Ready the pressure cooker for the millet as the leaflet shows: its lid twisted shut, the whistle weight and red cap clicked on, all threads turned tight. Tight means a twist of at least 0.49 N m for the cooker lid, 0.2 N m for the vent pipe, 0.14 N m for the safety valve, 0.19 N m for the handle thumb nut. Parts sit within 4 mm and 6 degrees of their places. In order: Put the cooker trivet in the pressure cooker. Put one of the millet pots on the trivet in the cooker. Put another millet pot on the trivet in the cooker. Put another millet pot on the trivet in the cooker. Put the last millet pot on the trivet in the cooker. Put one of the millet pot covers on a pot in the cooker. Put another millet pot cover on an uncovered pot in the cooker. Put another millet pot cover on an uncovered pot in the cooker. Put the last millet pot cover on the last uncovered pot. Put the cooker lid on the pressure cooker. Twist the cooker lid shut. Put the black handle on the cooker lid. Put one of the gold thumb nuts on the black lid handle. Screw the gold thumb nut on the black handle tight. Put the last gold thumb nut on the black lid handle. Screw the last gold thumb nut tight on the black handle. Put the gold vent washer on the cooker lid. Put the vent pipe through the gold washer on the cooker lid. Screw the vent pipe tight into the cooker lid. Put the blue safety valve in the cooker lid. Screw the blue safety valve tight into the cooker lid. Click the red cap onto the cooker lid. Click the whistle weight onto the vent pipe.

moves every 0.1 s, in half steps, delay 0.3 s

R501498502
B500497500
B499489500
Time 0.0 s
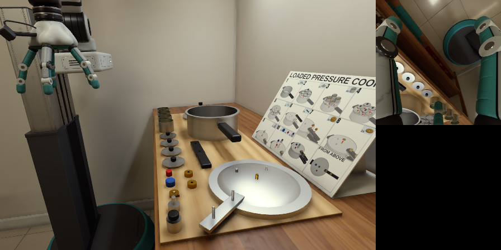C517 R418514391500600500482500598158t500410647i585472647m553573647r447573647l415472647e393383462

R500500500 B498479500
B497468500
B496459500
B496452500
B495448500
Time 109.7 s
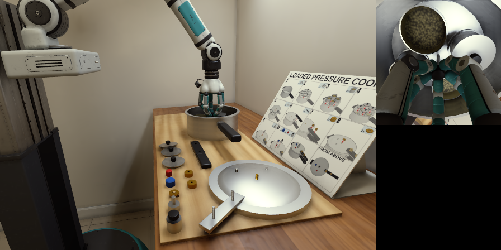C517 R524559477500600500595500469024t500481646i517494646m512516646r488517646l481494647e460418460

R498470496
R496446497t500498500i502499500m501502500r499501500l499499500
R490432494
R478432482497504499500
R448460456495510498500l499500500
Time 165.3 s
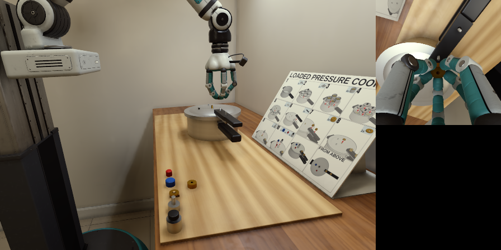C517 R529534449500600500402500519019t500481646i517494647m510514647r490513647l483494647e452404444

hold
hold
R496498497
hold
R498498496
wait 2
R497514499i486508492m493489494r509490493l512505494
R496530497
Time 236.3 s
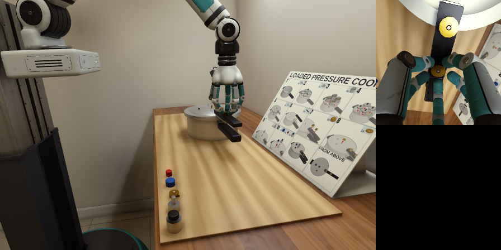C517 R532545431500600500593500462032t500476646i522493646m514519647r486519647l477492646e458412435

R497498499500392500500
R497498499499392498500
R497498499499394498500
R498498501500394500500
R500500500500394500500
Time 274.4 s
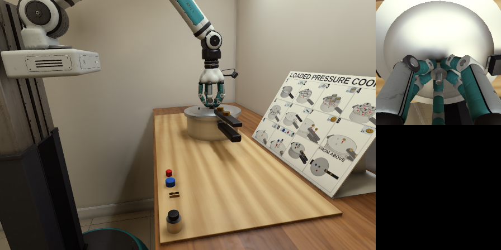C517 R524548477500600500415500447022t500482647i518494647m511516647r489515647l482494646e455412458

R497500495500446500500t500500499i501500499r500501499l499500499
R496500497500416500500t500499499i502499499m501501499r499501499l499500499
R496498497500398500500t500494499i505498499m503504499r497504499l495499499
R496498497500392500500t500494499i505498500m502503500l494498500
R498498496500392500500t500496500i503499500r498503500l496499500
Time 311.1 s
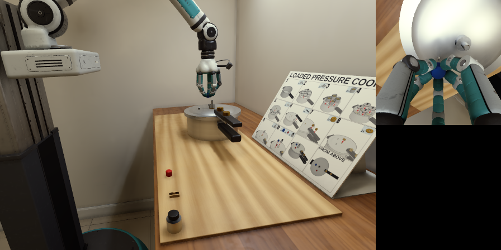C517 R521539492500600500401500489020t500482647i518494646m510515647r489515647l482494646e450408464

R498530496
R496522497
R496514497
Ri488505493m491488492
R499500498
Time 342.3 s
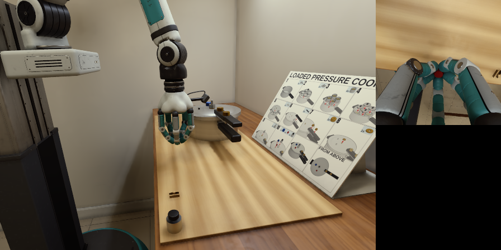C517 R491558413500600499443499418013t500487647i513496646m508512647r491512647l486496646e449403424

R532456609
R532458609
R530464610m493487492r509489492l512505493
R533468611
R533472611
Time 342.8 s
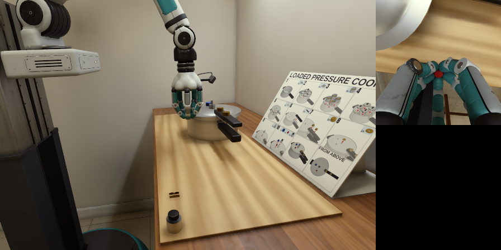C517 R500547442500600499443499418013t500487647i513496646m508512647r491512647l486495646e445398441

R531474607502498499500
R524480588
R517484563
R508492531
R503496510
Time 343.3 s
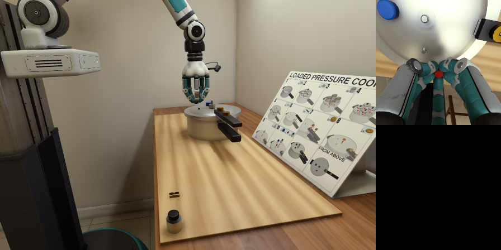C517 R508539473500600499444499417013t500486647i514496646m509512647r491512647l486496646e445399455

hold
hold
hold
hold
R498498496
R499498494i489504494l512503494
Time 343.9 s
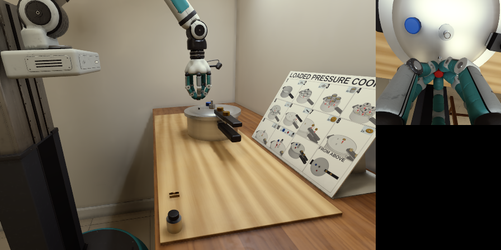C517 R509539475500600500444500417013t500486647i514496646m509512647r491512647l486496646e445399457

hold
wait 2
R498514496
R498530496
R498534496
R498530496
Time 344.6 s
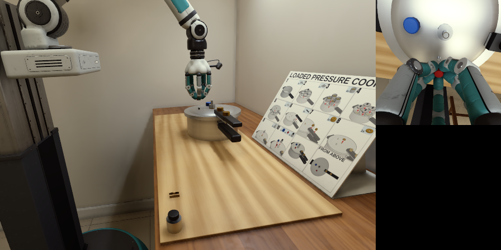C517 R510539475500600500444500417013t500486647i514495646m509512647r491512647l487495647e445400456

R498520496
R498514496
hold
R496502497
hold
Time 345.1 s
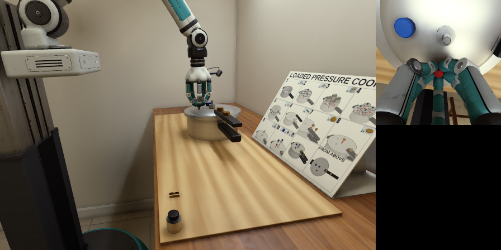C517 R510547475500600500444500417013t500486647i514495646m509512647r491512647l487495647e449404457

hold
R498506496t500514492i484506490m489485489r510486490l515506490
R498514496t500523485i473510479m482475478r517476479l527510479
R498516496t500531476i463513466m476467464r523468465l537513466
R498514496i463513466r523468465
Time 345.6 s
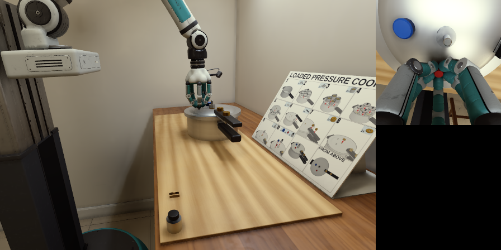C517 R510548475500600500444500417013t500486647i514495646m509512647r491512647l487495647e450404458

R498518496
R498524496m478466465r524469467
R496526497i463511467m478466465r524469466l536513466
R496528495
R497530495
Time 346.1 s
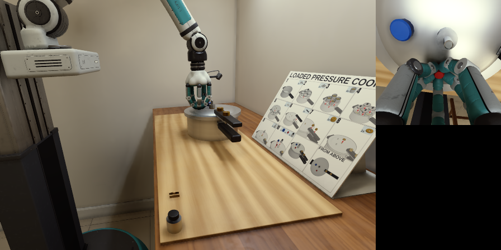C517 R510550475501600500444500417010t500488646i513497645m505513646r491511645l489495645e451406458

hold
hold
R497522495
R496514495
R496506495
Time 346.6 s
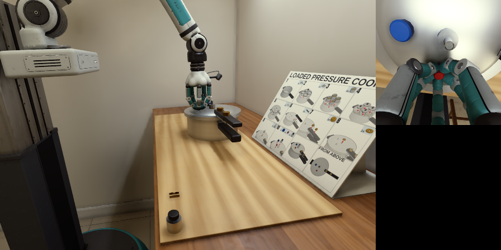C517 R510550475501600500444501417010t500488646i513497645m505513645r491510645l489495645e451406458

R496498495
R497496495
R497494495
hold
hold
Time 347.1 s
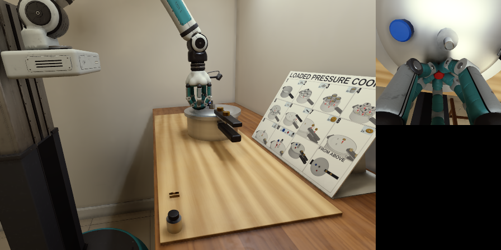C517 R510550475500600500444500417010t500488646i512496645m505513646r491510645l488495645e451406458

hold
R498498496t500523484i471510477m484472476r520475476l530510476
Rt500508496i489504494m494489494r508491494l511504494
Rt500499500i500500501m500500501r500500501l500501500
Ri501500500m500501500r500501500l500500499
Rt500500499l500500499
R496502497t500500499i500500499m500500499r500501499l500500499
Rt500498499i502500499m502502499r499502499l498500499
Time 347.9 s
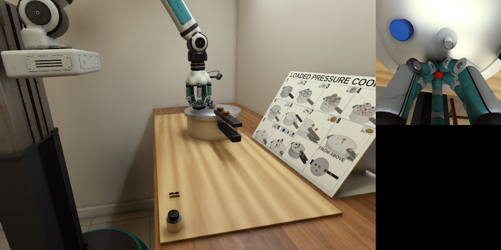C517 R510550475500600500444500417014t500486647i514495647m506514647r489511647l486495647e450405458

Rt500494499i506499499m505504499r497506499l495499499
Rt500493500i507498500m506504500r498506500l493499500
Rt500494500m505502501r499504501l495499501
Rt500498501i502499501m503500501
Ri500500501
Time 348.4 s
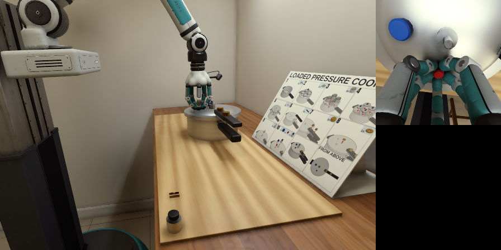C517 R509550475500600500444500417024t500480646i519494645m509517645r487515645l482494645e451405458

Rt500504498i494502497m497494497r504495497l506502497
Rt500511495i485505492m491486492r510487492l516505492
Rt500500501i500500501m501501501r500501501l499500501
R499494498t500497502r497505503
R499472498t500494503i507498504m505506504r495507504l492498504
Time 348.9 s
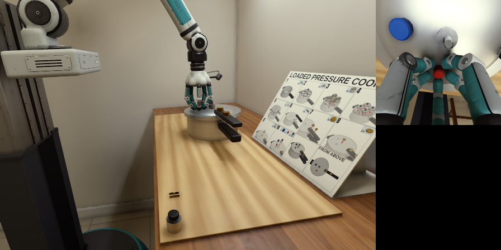C517 R509550475500600500444500417017t500482644i516494644m509513644r490513644l485495644e451405458

R498448496t500497501i504499502m503503502r497504502l496499502
R498430496t500499500i501500500m501501500r499501500l499500500
R496428491t500499500i501500500r500501500l499500500
R493448461t500496500i504499500m502503500r498503500l496499500
R489474426i504499500l496499500
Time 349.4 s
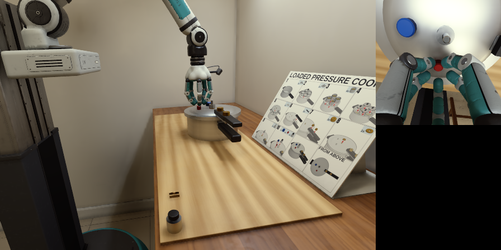C517 R510541475500600500444500417028t500478647i521493647m513518647r487518647l479493647e446400456

R484502392m502503500r498503500
R482518375
R480526370
R480526370
R480526370
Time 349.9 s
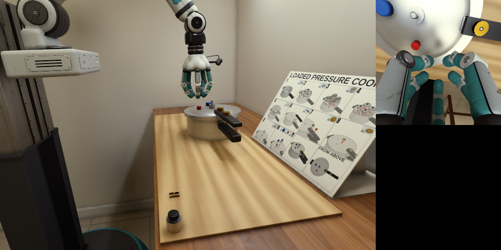C517 R507536454500600500444500417035t500474647i524492647m515520647r485521647l476492647e442395446

R480526370498502501500
R482526369
R483526371
R481526372
R481524372
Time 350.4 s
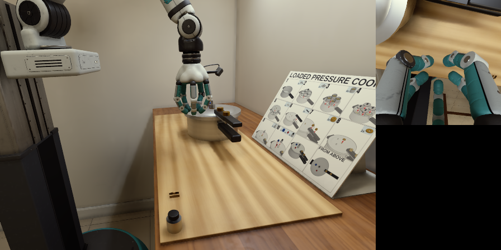C517 R502543420500600501443500418036t500474647i525492647m515521647r485521647l475492647e444397429

R480526370
R481526372
R481524372
R481524372
R481526372
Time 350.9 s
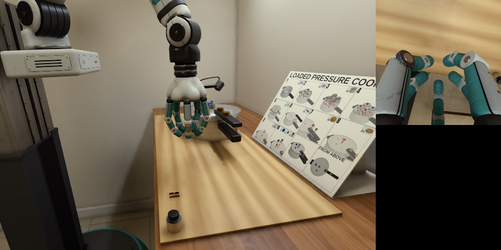C517 R497551385500600501443500418036t500474647i525492647m515521647r485521647l475492647e445404410

R480526374
R481524376
R482522384497502499500
R485516409
R489510439
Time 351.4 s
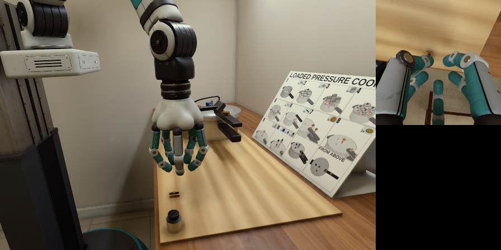C517 R492558347500600501443500418036t500474647i525492647m515521647r485521647l475492647e443416392

R493504468
hold
hold
hold
R498498501
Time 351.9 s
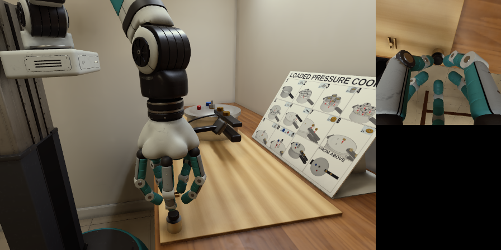C517 R490561336500600500443500418036t500474647i525492647m515521647r485521647l475492647e442423384

R498502501t500502500i498501500m499499500r501498500l502500500
R496524502t500504499i495502498m497496498r503495498l505502498
R495546504t500502500i498501500m499499500r501498500l502500500
R495548504t500504500i496501500m497497500r502497500l504501500
R498534501t500504501i496501501m498497501r502497501l503501501
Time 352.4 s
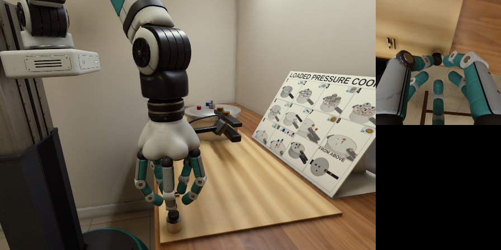C517 R490563336500600500442500418033t500476647i523493647m515520646r486520647l477492647e442424384

R498518501t500505500i495501500r503496500l504502500
Rt500505500i495502500m497496500r503496500l505502500
Rt500506500i494502500m497496500r504495500l505502500
R498498501t500501500i495502500m497496500l505501500
Ri499500499m497495499r501499499l501500499
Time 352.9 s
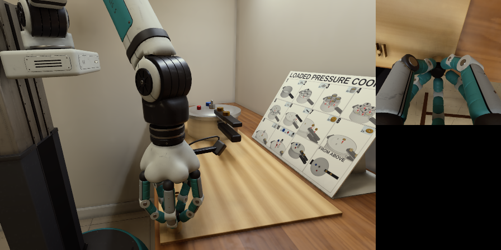C517 R490571336500600500442500418021t500482647i517495647m511515647r489515647l482494647e444430382

Rt500505498i495501497m497497498r503495497l505501497
R497496504t500511495i488504493m494492494r507490493l512504493
R499472507t500515493i482506490m491488491r511486490l518506490
R502448517t500511494i486505492m492489492r509488492l514504492
R510442548t500511494i485504492r509487491l515504492
R517452583t500511494m491488492r510485491
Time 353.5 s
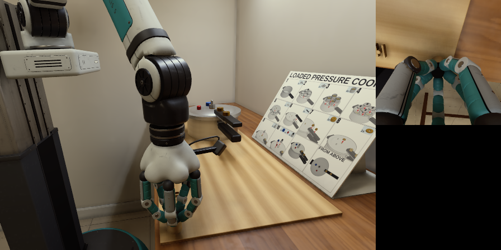C517 R490571336500600500442500418017t500484647i515495647m509513647r490514647l484495647e444428382

R524460606t500513493i483505490m490486490r511484489l517504490
R526464614t500514492i481506489m489485489r512483488l519505489
R525468617
R524468615
R525468617
